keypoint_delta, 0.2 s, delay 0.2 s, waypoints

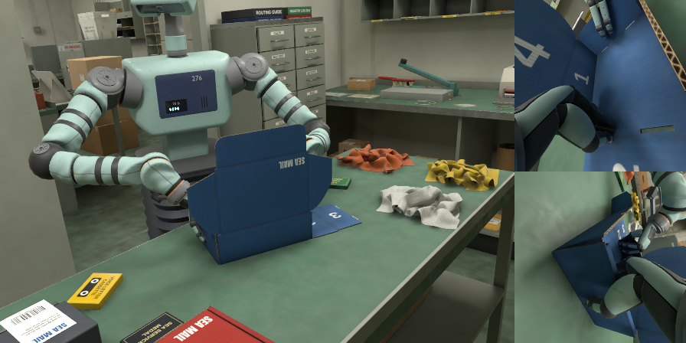R -149 478 943, 14 89 -43, 92 4 39, 15, tips 14 28 103, 18 56 105, 3 55 104. L 62 497 1011, 9 99 -12, 53 5 84, 0, tips 8 -21 103, 16 -27 99, 4 -35 103. Base. Camera 510, -2 32 95, 100 7 0

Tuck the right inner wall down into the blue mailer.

R480504489549503520523494509t502524488i499481493m500493498 L501508498501501505497500497t507473490i499508494m501507495 B500500500
